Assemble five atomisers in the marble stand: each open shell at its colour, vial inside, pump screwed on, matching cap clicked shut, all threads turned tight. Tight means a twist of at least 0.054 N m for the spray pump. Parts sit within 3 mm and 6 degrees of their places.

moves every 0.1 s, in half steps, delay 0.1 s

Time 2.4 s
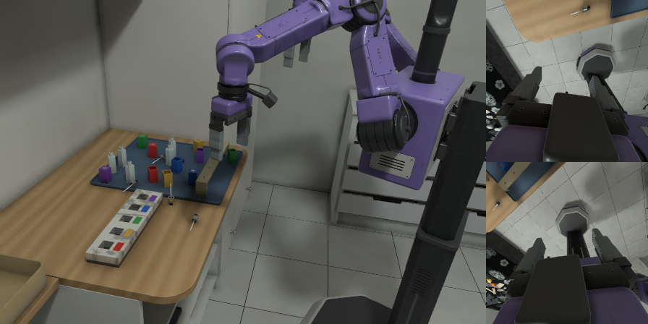C528 R545580564500600500556500583094e613548607 L497609461500600500556500583094e569529497

hold
B504500495
B514500483
B529499466
L494502508 B544498449
R492506515 B555497436
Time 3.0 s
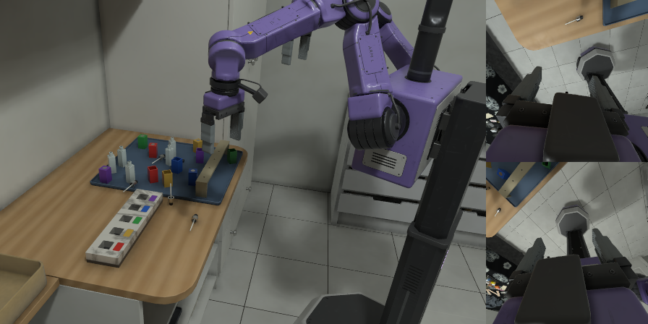C528 R543579575500600501562500578094e613548614 L487609476499600501562500578094e560529508

L492502515 B562496428
B565496425
B564496427
B558496433
B549497442
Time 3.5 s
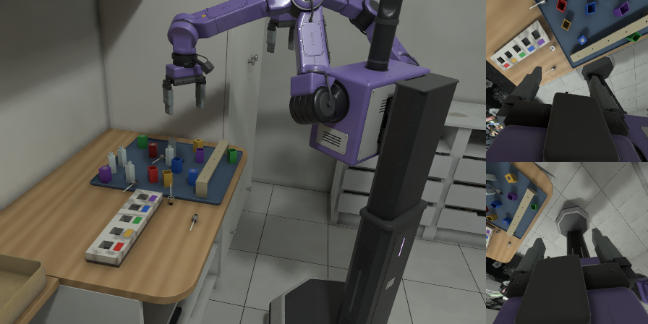C528 R538580618500600500580500560094e617548637 L459609537500600500580500560094e539529547

B536498458
L504498493 B522499477
hold
R502494485 L504498484
hold
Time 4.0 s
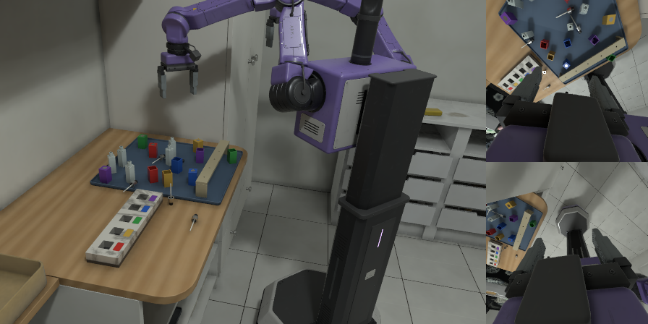C528 R539580632500600500584500554094e619548644 L454609557500600500584500554094e534529561

hold
L499500504
hold
hold
hold
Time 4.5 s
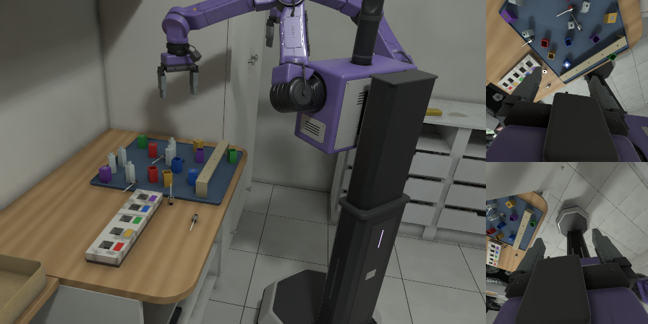C528 R539580632500600500584500554094e619548644 L454609556500600500584500554094e534529561

hold
hold
hold
R514500519 L493496498500500500460
R531500535 L487500489500502500460
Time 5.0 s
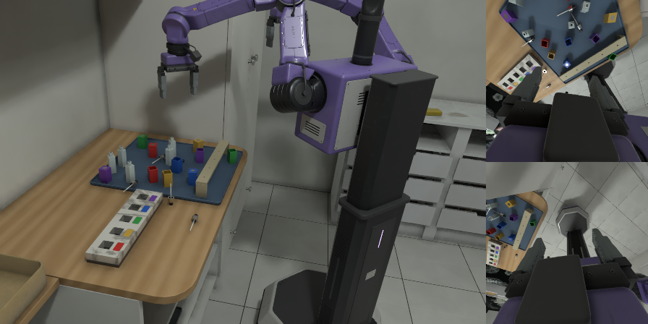C528 R539580631500600500584500554094e619548644 L454609556500600500584500554094e534529561

R553498564 L474532480500504500460
R569500585 L466574476500506500480
R580500602 L457608472500506500500e419520508
R581502604 L455624471500506500500e409528509
R571500592 L452628468498506501500e403534508
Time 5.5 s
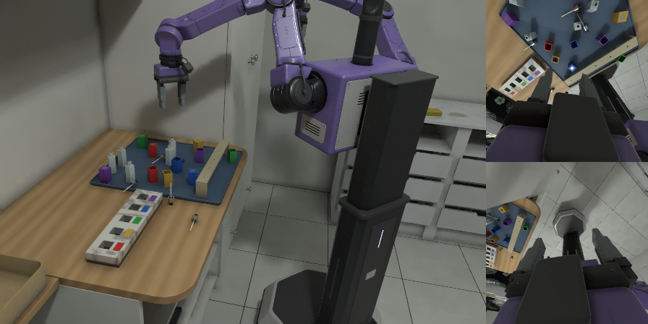C528 R552580647500600500584501554094e633549649 L447622552501600500586499551053e522531561

R557500571 L454628467499506502500e401540503
R537498544 L454628467499506502500e399546497
L455630467501506502500e398552493
L454630469501506502500e399560489
L458626470501506502500e405564487
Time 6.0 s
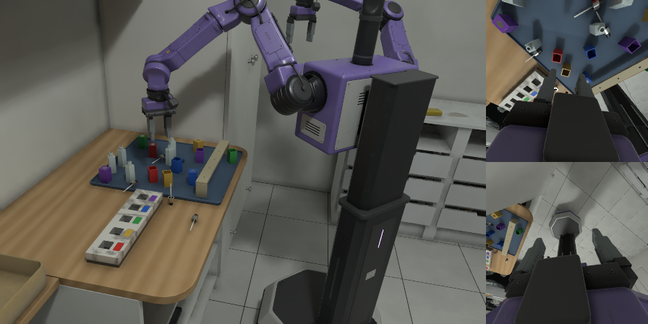C528 R560580657500600500584501554094e640550651 L439645546500600500588500548042e506538561

L469612478
L482590486501504502500
L492556494
L498528499
hold
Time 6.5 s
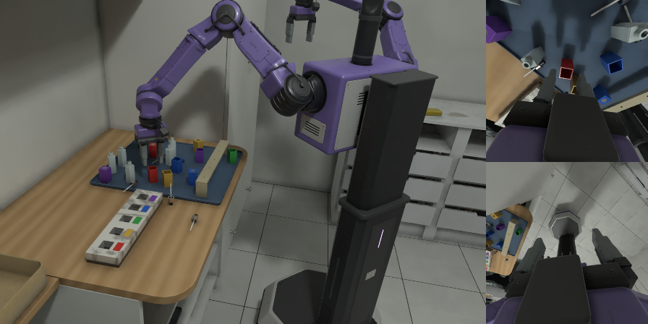C528 R560580657500600500584500554094e640549651 L434664543500600500589500545042e491549559

hold
hold
L500516500
L499530498
L501544498
L501546498
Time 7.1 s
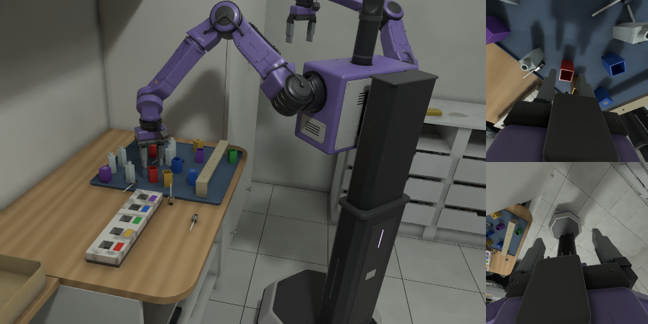C528 R560580657500600500584500554094e640549651 L434666543500600500589500545042e490550558

R500500500 L500534500
hold
hold
L500500500500500500479
hold
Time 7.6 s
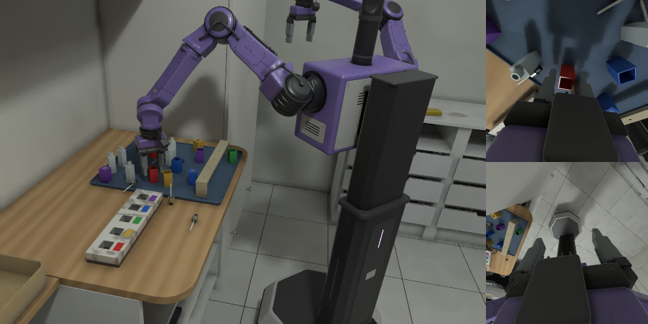C528 R560580657500600500584500554094e640549651 L434672543500600500589500545042e487554558

hold
hold
L500496500
L501476496500498500500
L499454488500496500500
L496440455500486500500e518470489
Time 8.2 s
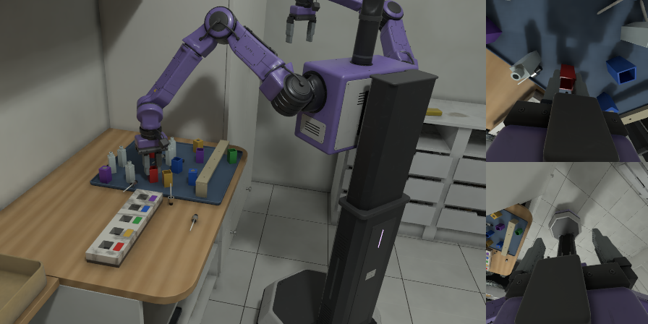C528 R560580657500600500584500554094e640549651 L434671542500600500589500545027e488552558

L492442419500476500500
L489458385500468500500
L486476367500464500500
L484488359499460498500
L483492357498458501500e464516439
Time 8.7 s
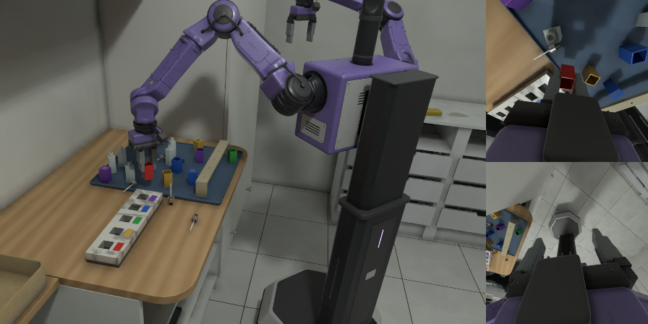C528 R560580657500600500584500554094e640549651 L432662525500600501580500560027e486549549

L485492357498458501500e464522439
L485492357498460501500
L485494357498460501500
L485494355500460500500
L485494355500460500500
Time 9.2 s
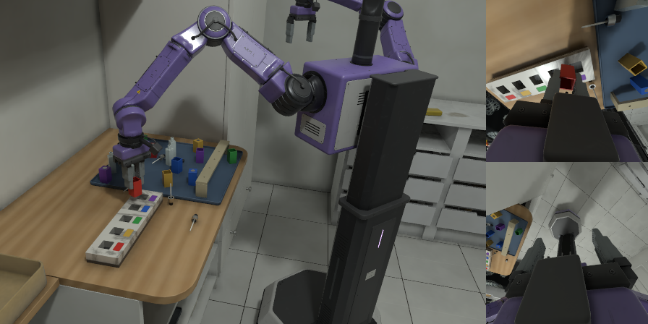C528 R560580657500600500584500554094e640550651 L428660499500600500562500578027e480552538

L485492355500460500500
L485492357498458501500
L485492357498458501500e477552419
L485494357498458501500
L485498363498462501500
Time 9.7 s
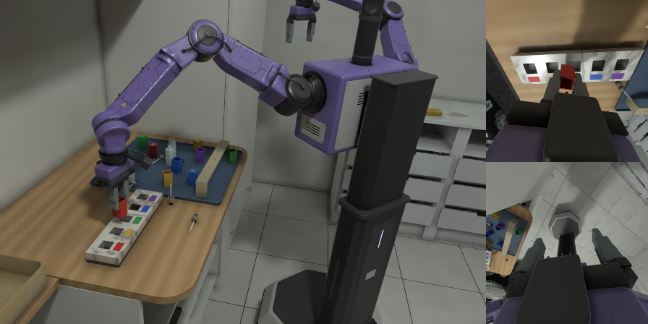C528 R560580657500600500584500554094e640549651 L425659468501600500535499594027e474563518

L488518391498470501500
L492534427499480502500
L496534464
L498522486
hold
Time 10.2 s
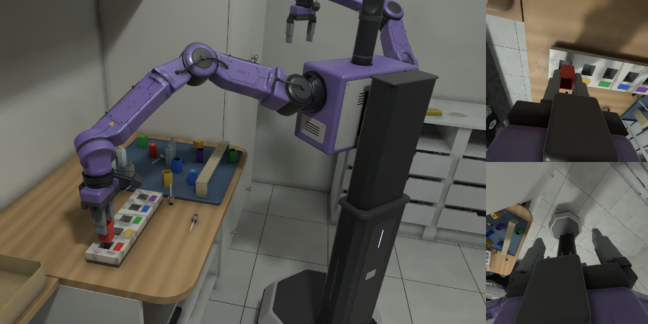C528 R560580656500600500584500554094e640549651 L422663450500600500518500598027e472572507

L501502502500500500500
hold
hold
hold
L500500500
L500506500
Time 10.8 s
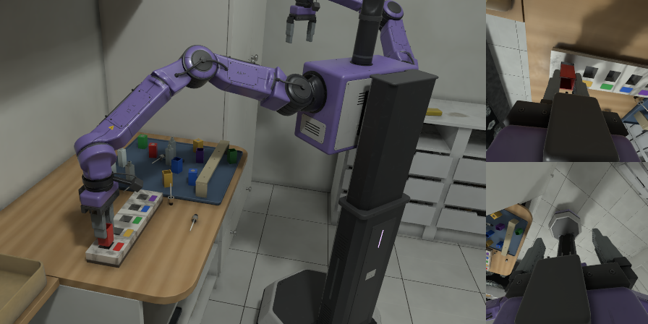C528 R560580657500600500584500554094e640549651 L422664450500600500518500598027e472572507

L500510500
L500512500
L500512500
L500514500
L500514500
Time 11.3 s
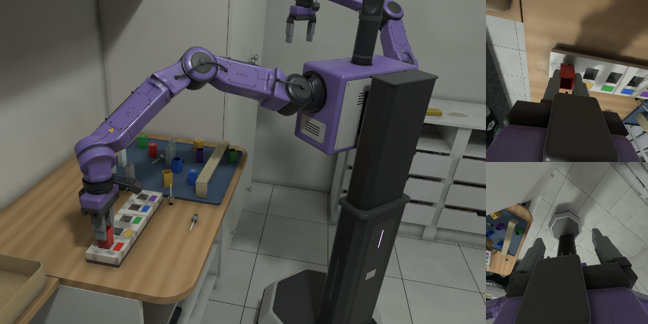C528 R560580657500600500584500554094e640549651 L422666450500600500518500598027e472573506

L500514500
L500514500
L500514500
L500516500
L500516500
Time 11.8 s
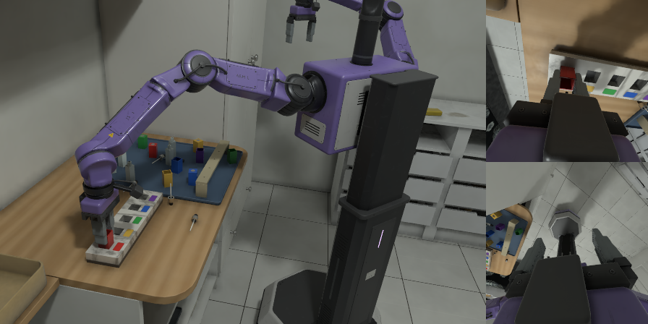C528 R560580657500600500584500554094e640549651 L422669450500600500518500598027e472575505

L502514499
L502510499
hold
hold
L501502502500500500512
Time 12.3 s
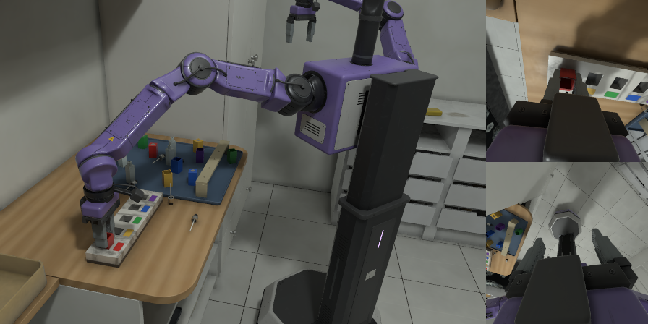C528 R560580657500600500584500554094e640549651 L422671450500600500518500598027e472576505

hold
hold
L500500500
L500498500
L500478500
L501456502500500500503
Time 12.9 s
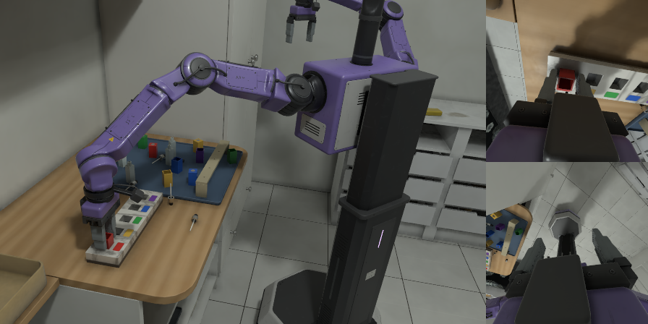C528 R560580657500600500584500554094e640549651 L422671450500600500518500598039e472576505

L506432523
L514422552500504500500
L523436589500506500500
L531460618500510500500e513424600
L535484633499510498500e517436607
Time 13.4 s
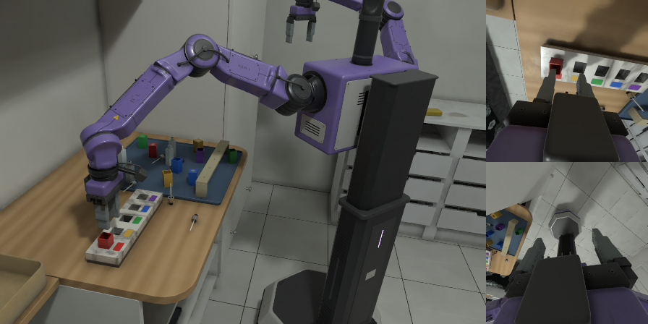C528 R560580657500600500584500554094e640549651 L425659461499600500521500598042e474563516

L537498641499512498500e521444606
L536502644501512498500e528450600
L538502645501512498500
L538502645502510499500
L538502645502510499500
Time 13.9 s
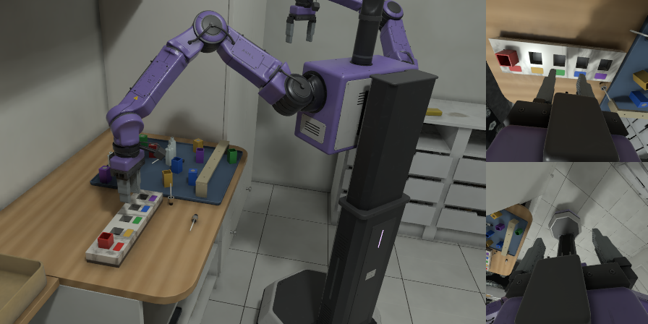C528 R560580657500600500584500554094e640549651 L432658488500600500528500596042e480553536

L538502643500510500500
L538502643499512498500e551472587
L537500641499512498500e553478587
L537500641501512498500e556482582
L538500643502512499500e559484577
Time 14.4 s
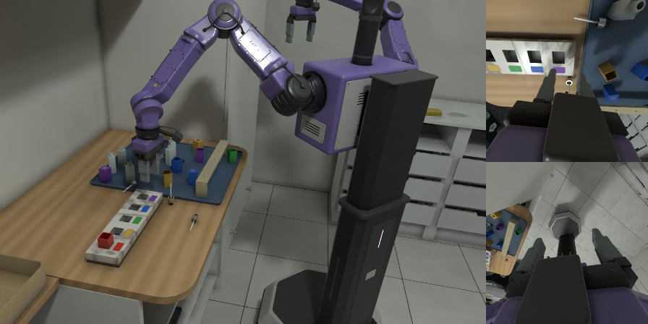C528 R560580657500600500584500554094e640549651 L440659517500600499535501594042e490547553

L536502644502510499500
L536502644502510499500
L535502642502510499500
L537502641502512499500
L535504640500512500500e565506561
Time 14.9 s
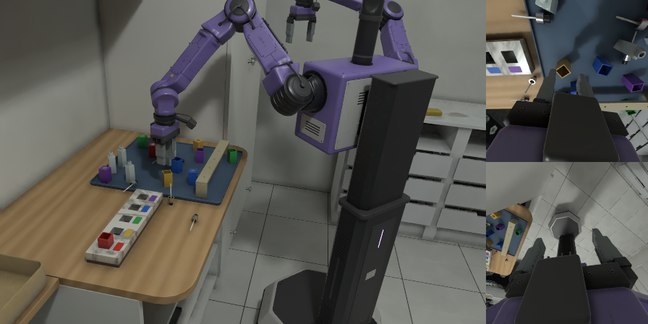C528 R560580657500600500584500554094e640549651 L447659545500600500542500591042e503545567

L530518614e545516550
L520536580e516524537
L512538542501502498500e497522518
L503528518502502499500
hold
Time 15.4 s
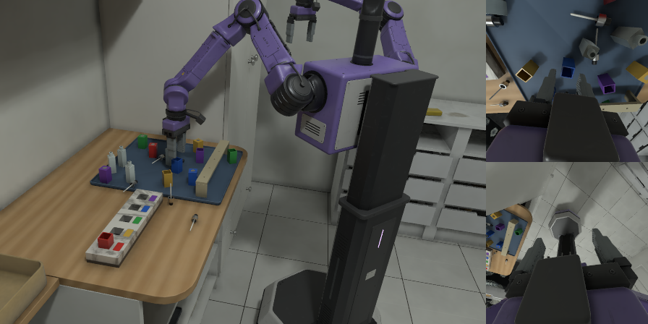C528 R560580657500600500584500554094e640550651 L451664561500600499546500589042e508548574

L500502500
hold
hold
hold
L500516500
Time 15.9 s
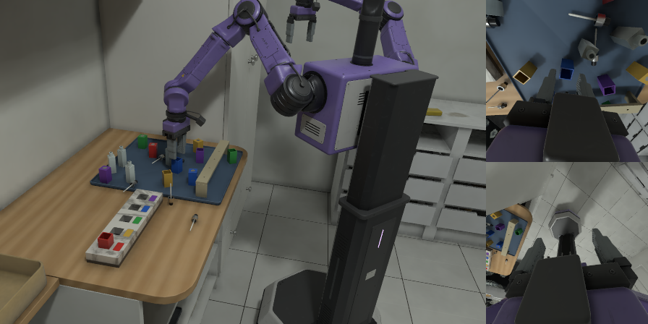C528 R560580657500600500584500554094e640550651 L451664561500600500546500589042e507548574

L500530500500498500500
L502544499
L500544500
L500534500
L500518500
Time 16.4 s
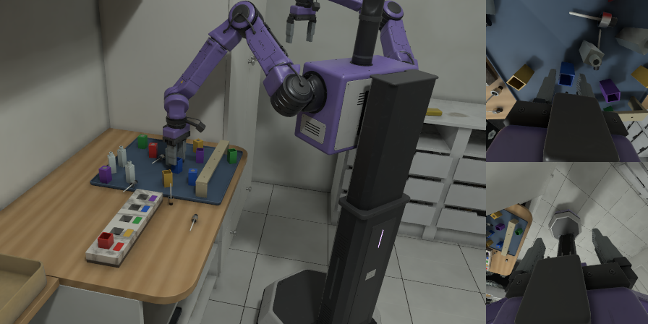C528 R560580657500600500584500554094e640550651 L451671561500600500545500589042e503552574

hold
L500500500500500500479
hold
hold
hold
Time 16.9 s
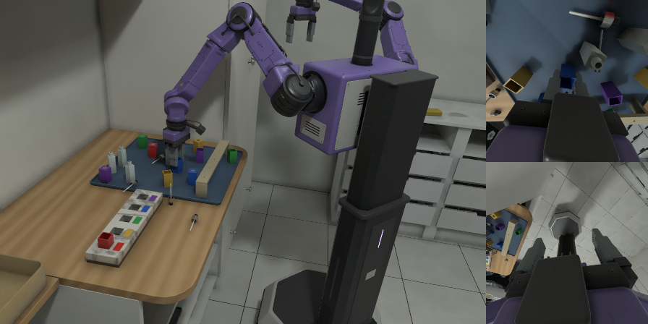C528 R560580657500600500584500554094e640550651 L451672561500600500545500589027e503552574

L500496500
L500474500500500500493
L499448496500500500504e529474498
L494416479500498500500e539458491
L488400456500494500500e536454480
L477412419500490500500e509460466
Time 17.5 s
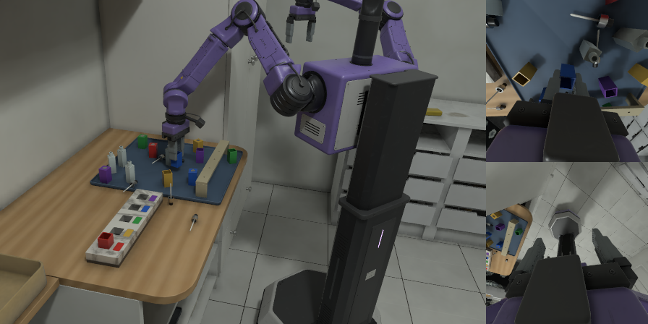C528 R560580657500600500584500554094e640549651 L451662559500600500544500590027e508547573

L468440391500486500500e479474454
L463470367499484498500e452488447
L459486360500484500500e438498440
L458492358500482500500e435506437
L458490358498482501500
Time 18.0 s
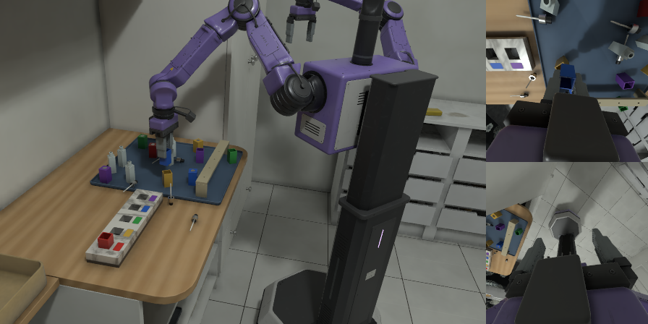C528 R560580657500600500584500554094e640549651 L444654537500600501536499593027e503543565

L460490357498482501500
L458490356498484501500
L458492356498484501500
L457498360498484501500e441528423
L463520373498484501500e440538427
